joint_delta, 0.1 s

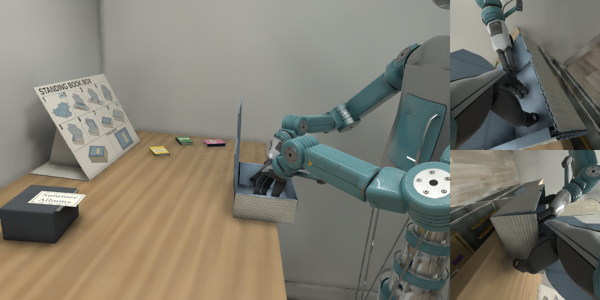R joints 31 35 -47 100 48 -39 -56, 515 -110 28, 62 0 -79, 8 99 7, 39, tips 16 24 124, 21 80 125, 4 75 125. L joints 48 25 -61 89 55 -52 -33, 499 43 19, 25 3 -97, -22 98 -2, 48, tips 15 -15 124, 21 -78 125, 4 -78 125. Torso joints 364. Base. Camera 601 870 439, 2 -95 -32, -100 -5 8

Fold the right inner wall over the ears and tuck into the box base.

R503492499490489495504497t500503500i500499500m500500500 L494499496485503509489496t503498500i500504499
